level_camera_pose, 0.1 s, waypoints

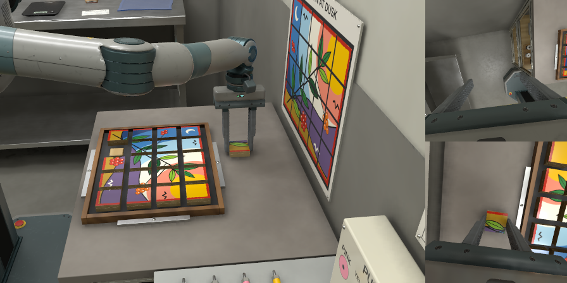R 68 653 992, 1 99 -14, -99 0 -10, 53. L -191 362 1500, 0 100 0, 10 0 -99, 128. Base. Camera 673, 0 54 84, 100 0 0
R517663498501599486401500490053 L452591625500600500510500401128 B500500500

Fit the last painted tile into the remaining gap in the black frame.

R517658498501599486400500492047
